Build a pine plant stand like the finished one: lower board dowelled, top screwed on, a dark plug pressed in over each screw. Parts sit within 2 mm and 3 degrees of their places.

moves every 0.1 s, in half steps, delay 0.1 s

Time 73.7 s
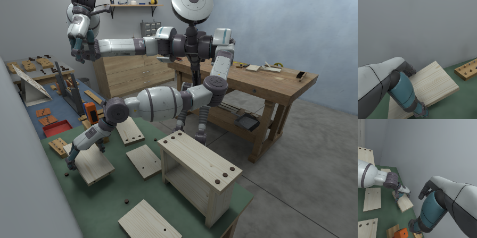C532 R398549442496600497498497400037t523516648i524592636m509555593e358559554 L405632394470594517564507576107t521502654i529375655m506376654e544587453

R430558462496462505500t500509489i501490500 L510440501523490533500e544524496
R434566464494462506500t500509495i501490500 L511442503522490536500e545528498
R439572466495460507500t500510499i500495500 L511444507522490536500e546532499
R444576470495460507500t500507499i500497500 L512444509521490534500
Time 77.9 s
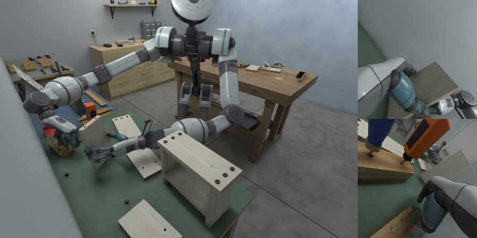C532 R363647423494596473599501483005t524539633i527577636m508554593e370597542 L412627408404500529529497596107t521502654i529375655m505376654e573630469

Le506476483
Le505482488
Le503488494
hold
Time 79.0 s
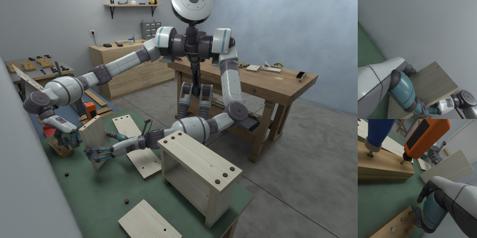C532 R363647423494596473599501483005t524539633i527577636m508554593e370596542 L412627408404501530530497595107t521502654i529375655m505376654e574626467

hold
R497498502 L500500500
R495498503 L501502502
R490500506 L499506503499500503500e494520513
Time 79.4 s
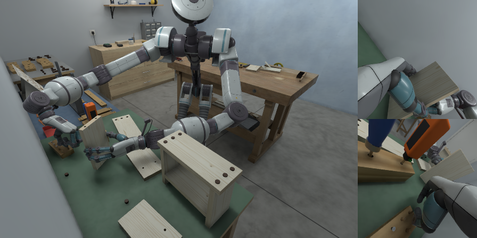C532 R362647423494596473599501483005t524539633i527577636m508554593e370596542 L412628408404501530530497595107t520502654i529375655m506376655e574626467

R484502509 L499510503e489532522
R482504508 L498514504499498503500t504456499m501518500e488538527
R482506508497500499500 L498508504498496504500e488534527
R488512507 L498510504e488530523
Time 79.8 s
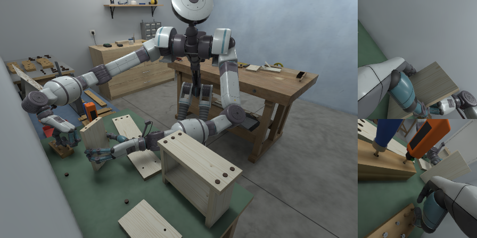C532 R359648424495596473599501483005t524539633i527577636m508554593e370596543 L412630409404499529529499596107t520502654i530375655m506376655e572633472

R493518504 L501506502e492522518
R498522501 L501502502498500501500e494512510
R500518500
R500514500 L500500500
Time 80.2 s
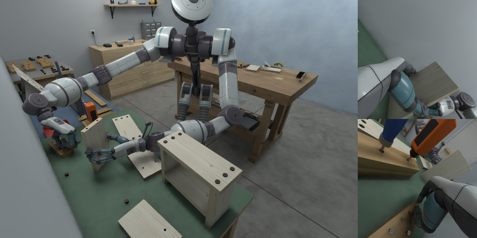C532 R358652425495596472599500483005t524539633i527577636m508554593e370598544 L412631409404499528528500596107t520502654i530375655m506376655e571636474

R500510500
R500508500i500501500
R500508500
Ri499502501 Lt505456499m500518501
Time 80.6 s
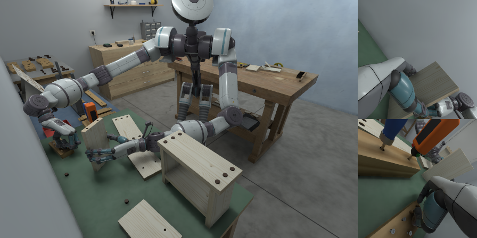C532 R358652425495596472599500483005t524539633i527576634m508554593e370598543 L412631409404499528528500596107t520502654i530375655m506376655e570636474

hold
hold
Ri499502502
hold
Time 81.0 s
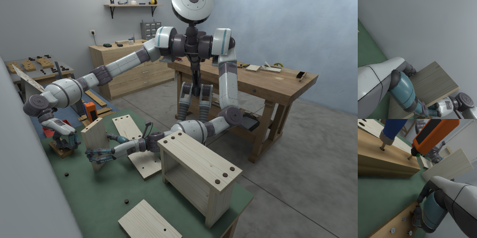C532 R358652425495596472599500483005t524539633i527576634m508554593e370598543 L412631409404499528528500596107t522502654i529375655m505376655e570636474

Ri499503502
hold
Ri499503503
hold
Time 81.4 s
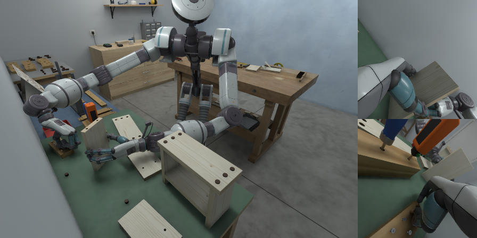C532 R358652425495596472599500483005t524539633i526577634m508554593e370598543 L412631409404499528528500596107t522502654i529375655m505376655e570636474

R500508500i499503503
hold
hold
Ri499504503
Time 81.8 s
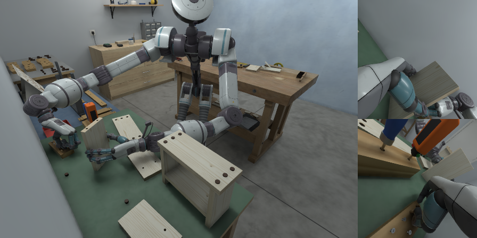C532 R358652425495596472599500483005t524539633i526577635m508554593e370598543 L412631409404499528528500596107t522502654i529375655m505376655e570636474

hold
Lt502456499
hold
hold
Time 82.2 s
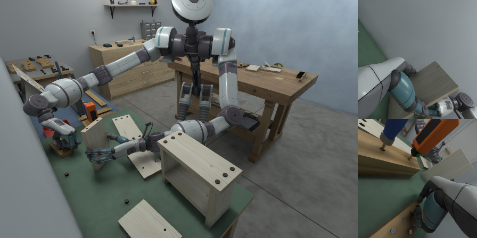C532 R358652425495596472599500483005t524539633i526577635m508554593e370598543 L412631409404499528528500596107t522502654i529375655m505376655e570636474

hold
Ri499505503
hold
hold
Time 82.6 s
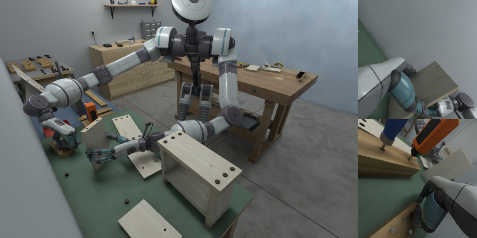C532 R358652425495596472599500483006t524539633i526577635m508554593e370598543 L412631409404499528528500596107t522502654i529375655m505376655e570636474

hold
hold
hold
hold
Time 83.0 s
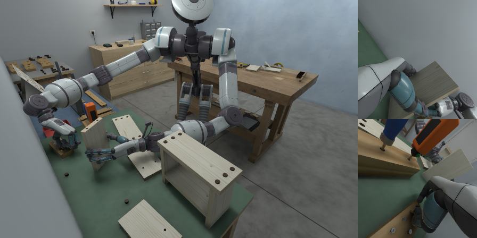C532 R358652425495596472599500483006t524539633i526577635m508554593e370598543 L412631409404499528528500596107t522502654i529375655m505376655e570636474

hold
Ri499505503
hold
Lt501456499
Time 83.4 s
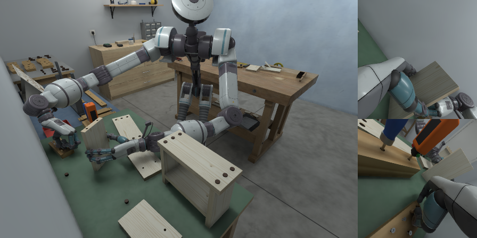C532 R358652425495596472599500483006t524539633i526577635m508554593e370598543 L412631409404499528528500596107t522502654i529375655m505376655e570636474

hold
hold
hold
hold
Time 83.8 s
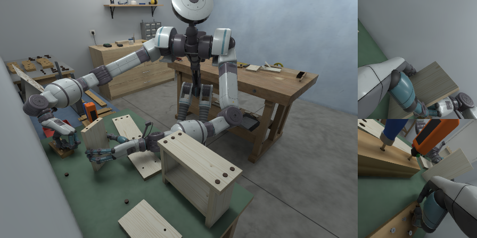C532 R358652425495596472599500483006t524539633i526577635m508554593e370598543 L412631409404499528528500596107t521502654i529375655m505376655e570636474

Ri499506504
hold
hold
hold
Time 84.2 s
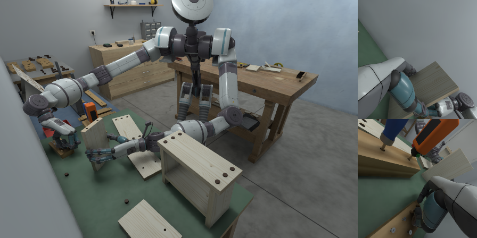C532 R358652425495596472599500483006t524539633i526577635m508554593e370598543 L412631409404499528528500596107t521502654i529375655m505376655e570636474

hold
hold
hold
Ri498506503
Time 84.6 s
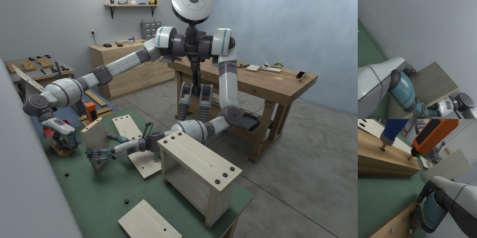C532 R358652425495596472599500483006t524539633i526577635m508554593e370598543 L412631409404499528528500596107t521502654i529375655m505376655e570636474

hold
hold
hold
hold
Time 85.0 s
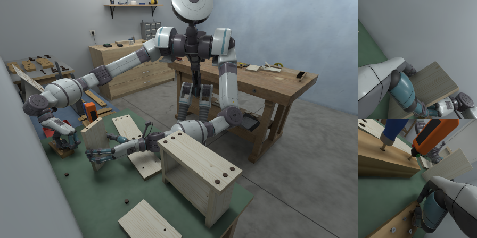C532 R358652425495596472599500483006t524539633i526577635m508554593e370598543 L412631409404499528528500596107t521502654i529375655m505376655e570636474

R502510499
hold
Rt500501500i499502502
R502508499t500505500i500496501
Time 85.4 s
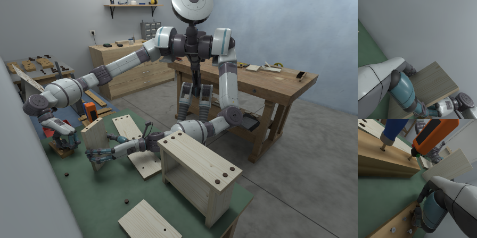C532 R358652425495596472599500483006t524539633i526577635m508554593e370598543 L412631409404499528528500596107t521502654i529375655m505376655e570636474

R500506500i501495500
R498504501t500504500i501495500 Lt503456499i500524504
R496502500t500503500i501495500
Rt500503500i500495501
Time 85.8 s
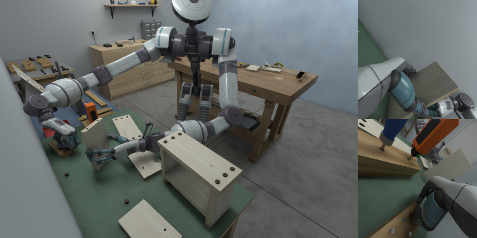C532 R358652425495596472599500483000t524545633i527571635m508554593e370598543 L412631409404499528528500596107t521502654i529375655m505376655e571636474

R497500499t500503500i500500501
Rt500500499i500500499m500500499
R498502501t500502498i500498498m500500497
Ri500496498m500499496
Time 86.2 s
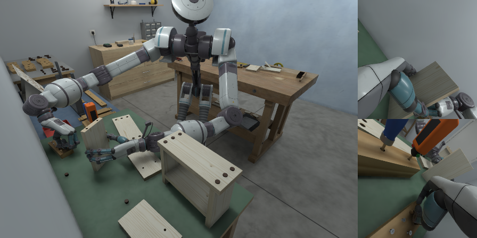C532 R358652425495596472599500483000t524546633i527571635m508554592e370598544 L412631409404499528528500596107t521502654i529375655m505376655e570636474

Rt500501499i500497499m500500496
Ri500499500m500500496
Rm500500497
Ri500499500m500500497
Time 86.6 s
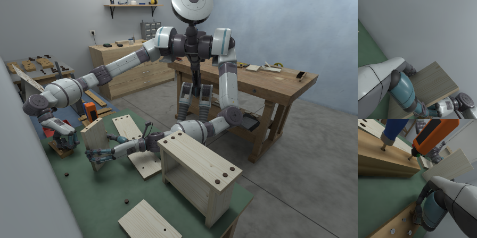C532 R358652425495596472599501483000t524545633i527570635m509554587e370598544 L412631409404499528528500596107t521502654i529375655m505376655e570636474

hold
hold
hold
Lt504456499m500518500
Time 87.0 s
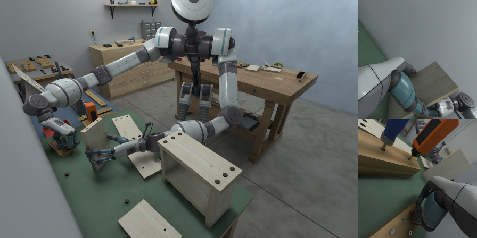C532 R358652425495596472599501483000t524545633i527570635m509554585e370598544 L412631409404499528528500596107t521502654i529375655m505376655e570636474

hold
hold
hold
hold
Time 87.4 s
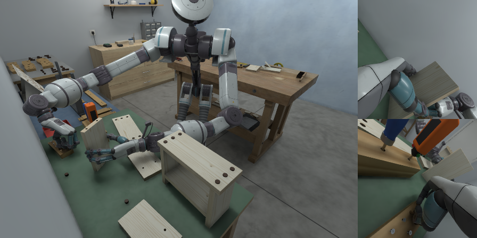C532 R358652425495596472599501483000t524545633i527570635m509554585e370598544 L412631409404499528528500596107t522502654i529375655m505376655e570636474

hold
hold
hold
hold
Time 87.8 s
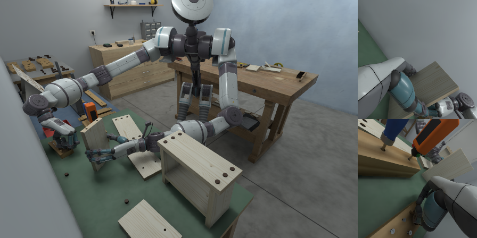C532 R358652425495596472599501483000t524545633i527570635m509554585e370598544 L412631409404499528528500596107t522502654i529375655m505376655e570636474

R500498500
R500494500
R500488500
R500484500
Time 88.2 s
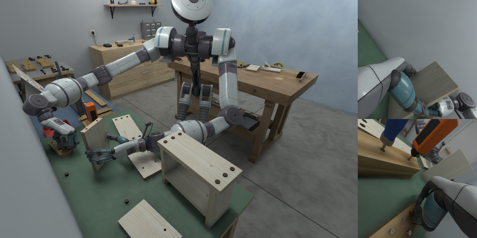C532 R358651425495596472599501483000t524545633i527570635m509554585e370598544 L412631409404499528528500596107t522502654i529375655m505376655e570636474

R500480500e494486501
R500480500
R498476501
R500472500
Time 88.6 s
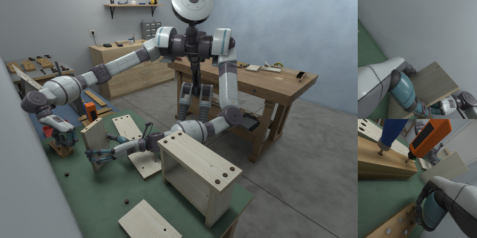C532 R358647425495596472598500483000t524545633i527570635m509554585e369595544 L412631409404499528528500596107t522502654i529375655m505376655e570636474

R502460499
R504452500501502502500
R513438495501506502500
R525428488500510500500
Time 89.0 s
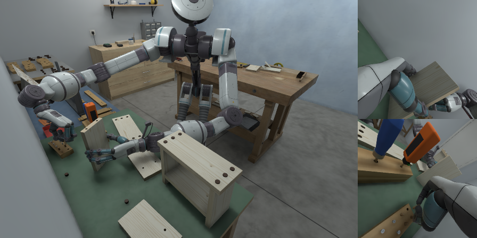C532 R359635424493596473598501480000t524545633i527570635m509554585e368592544 L412631409404499528528500596107t522502654i529375655m505376655e570636474

R541416479500512500500e492472498
R551410473500516500500e493468495
R562406467500516500500
R567408464500518500500 Lt502455499i499524504m501518500
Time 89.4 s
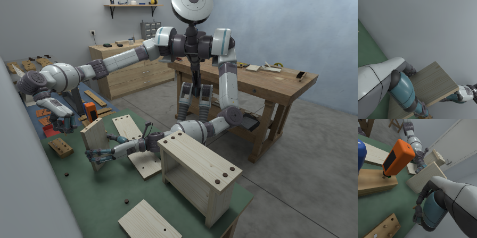C532 R368619419491596474596501471000t524545633i527570635m509554585e366586543 L412631409404499528528500596107t522502654i529375655m505376655e570636474

R574410460500518500500
R575414458500518500500
R578416456499518498500
R581422456499518498500e516466459
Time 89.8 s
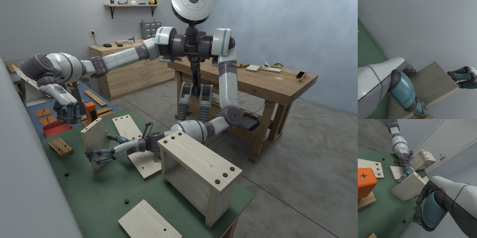C532 R384601411488596475591501459000t524545633i527570635m509554585e369581536 L412631409404499528528500596107t522502654i529374655m505376655e570636474

R583428455500518500500t501501500i501498499
R581436456500516500500
R573460459500514500500
R558486465500512500500
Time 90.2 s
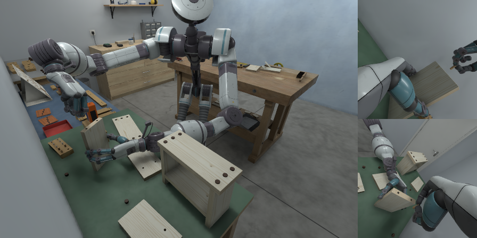C532 R400589402485596477586501448000t524545633i528569635m509554585e374575527 L412631409404499528528500596107t522502654i529374655m505376655e570636474

R538514478500508500500
R519528489497506499500
R505536497
R500532500
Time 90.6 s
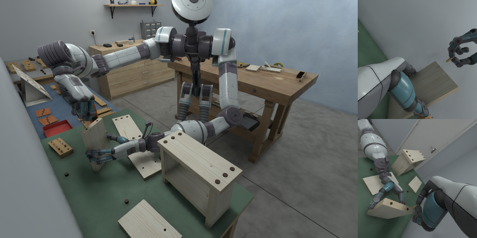C532 R405593398484596478583501444000t524545633i528569635m509554585e376578525 L412631409404499528528500596107t522502654i529374655m505376655e570636474

R501518502
R500506500
hold
hold
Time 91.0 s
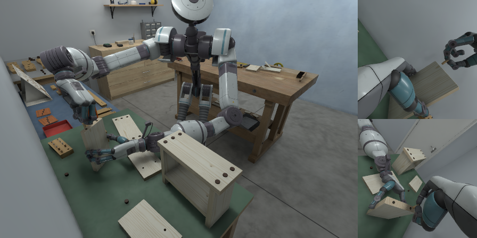C532 R405596398484596477583501444000t524545633i528569635m509554585e376579526 L412631409404499528528500596107t522502654i529374655m505376655e570636474

R501500502 Lt501456498i500524504
hold
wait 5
R500500500501500502500
hold
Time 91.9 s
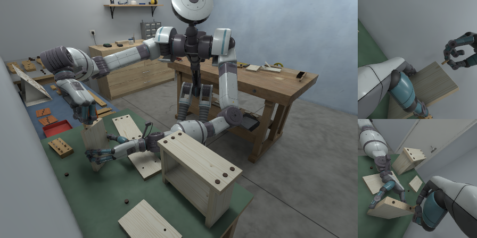C532 R405596399484596477583501444000t524545633i528569635m509554585e376579526 L412631409404499528528500596107t521502654i529374655m505376655e570636474

R500500500500500500500
R501500502499500498500
R499502503496500498500
R498504504494500494500
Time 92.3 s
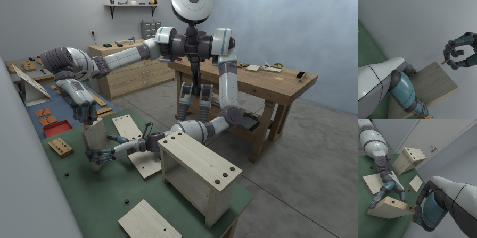C532 R405596399484596477583501445000t524545633i528569635m509554585e375580526 L412631409404499528528500596107t521502654i529374655m505376655e570636474

R498506505493500495500
R498506505493500495500e489508518
R499506503495500496500
R499508503498500497500
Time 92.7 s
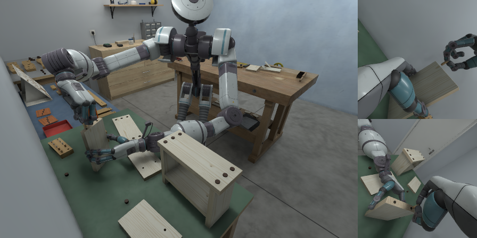C532 R405597399487595473583495445000t524545633i528569635m509554585e373582529 L412631409404499528528500596107t521502654i529374655m505376655e570636474

R500510500
R500508500
R500506500
R501506502
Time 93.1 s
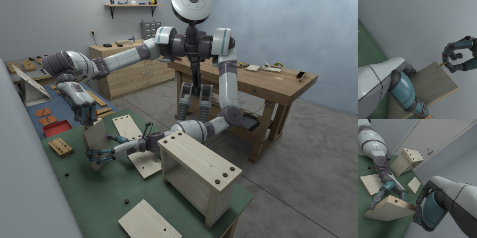C532 R405599399488595472583494445000t524545633i528569635m509554585e373583530 L412631409404499528528500596107t521502654i529374655m505376655e570636474

R500506500
R500504500
R500504500
hold
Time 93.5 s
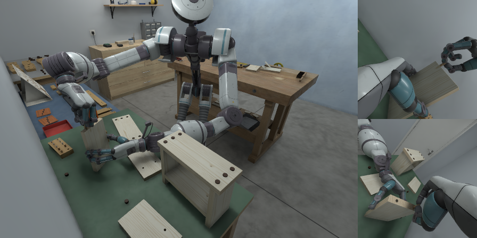C532 R405600399488595472583494445000t524545633i528569635m509554585e373583530 L412631409404499528528500596107t520502654i529374655m505376655e570636474

Lt504456499
hold
hold
hold
Ri500499500
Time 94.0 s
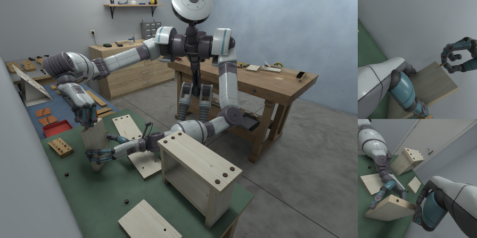C532 R405600399488595472583494445000t524545633i528569635m509554585e373583530 L412631409404499528528500596107t521502654i529374655m505376655e570636474

Rt500501500i500499500
Rt500499500i500501500
hold
Rt500498500i500502500
Rt500498500i500502500
Rt500495500i499505500
Rt500496500i499506500m500500504
Rm500500506
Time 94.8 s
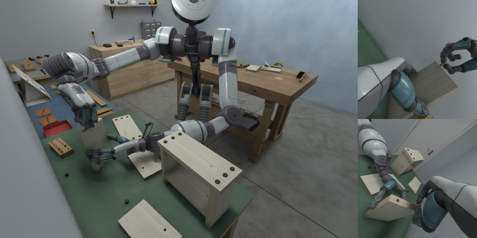C532 R405600399488595472583494445005t524540633i527576635m509554587e373583530 L412631409404499528528500596107t521502654i529374655m505376655e570636474

Rm500500506
R500498500i499501500
R500496500
R502490499m500500501
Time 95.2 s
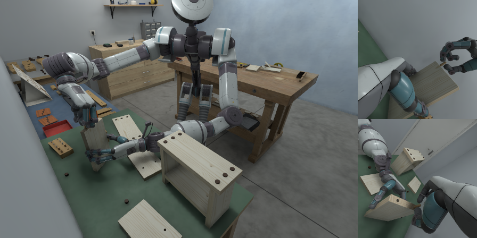C532 R405599399488595472583494445006t524539633i526577635m509554592e373583530 L412631409404499528528500596107t521502654i529374655m505376655e570636474

R503482501502500499500
R503478498509500495500
R506480494518498492500
R509488492526498490500
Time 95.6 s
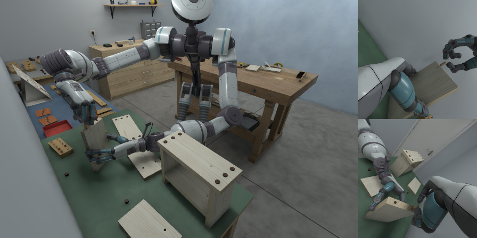C532 R406596399492597478583495445006t524539633i526578635m509554592e375581526 L412631409404499528528500596107t521502654i529374655m505376655e570636474

R513496490531498489500
R511502491529500490500
R509508495522500494500
R504516500514500497500
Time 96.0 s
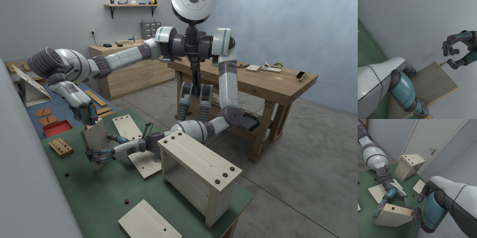C532 R408597398499600498583500445006t524539633i526578635m509554592e382576516 L412631409404499528528500596107t521502654i529374655m505376655e570636474

R503520501
R500524500
R498528501
R498532501t500498502e495510507
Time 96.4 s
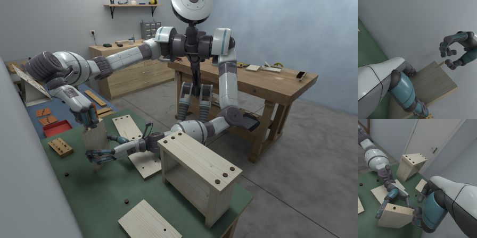C532 R408599398499600499583500445004t524541631i526578635m509554592e384577515 L412631409404499528528499596107t521502654i528374655m505376655e571636474

R498536501t500497503
R499540498t500496505
R499546498t500494506
R499546498t500493507
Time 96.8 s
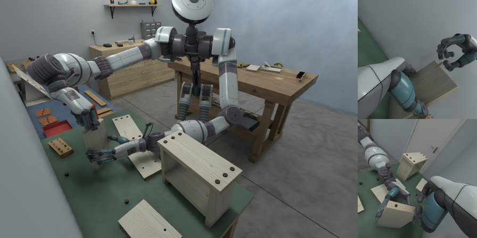C532 R409602398499600499583500445001t524545628i526578635m509554592e383578516 L413631409404499528528499596107t520502654i528374655m504376655e571636474

R497546499t500491509
R497544499t500489510
Rt500487511
R496542498t500486512
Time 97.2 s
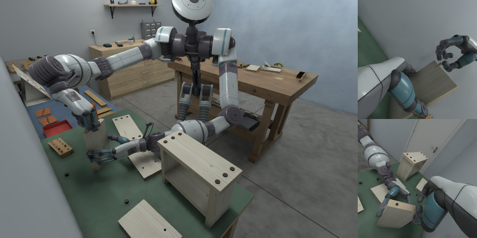C532 R409603399499600499583500445000t524545627i526578635m509554592e383579516 L413631409404498528528499596107t520502654i528374655m504376655e571636474

Rt500484513
Rt499483513
Rt499483513
Rt499483512
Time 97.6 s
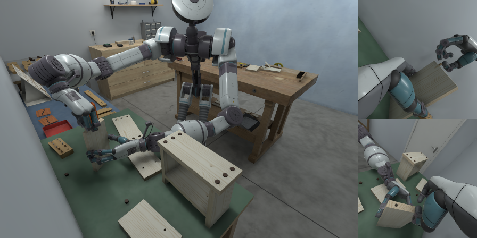C532 R409602399499600499583500445003t525542631i526578635m509554592e383579516 L412631409404498528528499596107t519502654i528374655m504375655e571636474

R496542498t499483512
R496538498t499483511
R496526498
R496512498
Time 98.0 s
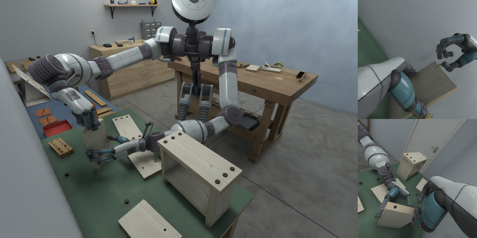C532 R409601399498600499583501445008t524538634i526578635m509554592e383578516 L412631409404498528528499596107t519502654i528374655m504376655e570636474

R497494499
R499476507t500490505
R503460521497498499500t501495502
R501446543494494501500t501501499e469484531
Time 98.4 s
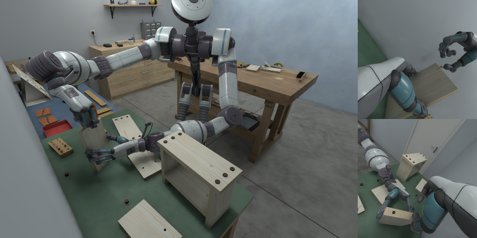C532 R409597400499600499584501445019t523526641i526578635m509554592e382576516 L412630408404498528528500596107t521502654i530375655m505376655e570636474

R490446563494492501500t501510494
R467456581492492502500t500512493
R445476586492492502500
R425494582492490502500
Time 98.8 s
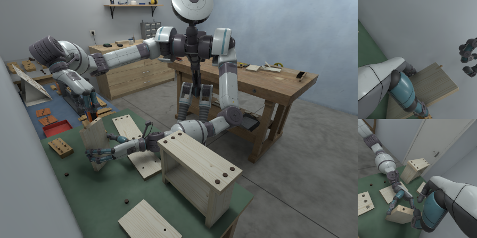C532 R403587414496600493586500450008t524537634i526578635m509554592e372575529 L412631409404499528528500596107t521502654i530375655m505376655e570636474

R413512574495488503500e455506578
R406528565495488503500e460506576
R403540555493490504500
R404554545492490502500
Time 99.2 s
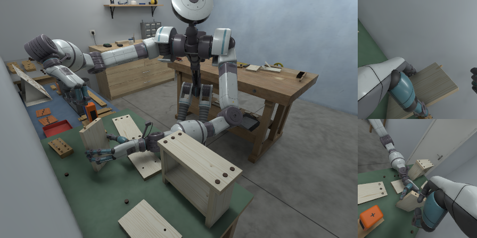C532 R385592428494599488590500457006t524539633i526578635m509554593e364577545 L412631409404499528528500596107t521502654i530375655m505376655e571636474

R408564536493490504500
R414578526493490504500
R421586515493490504500
R431594507493490504500e497522515
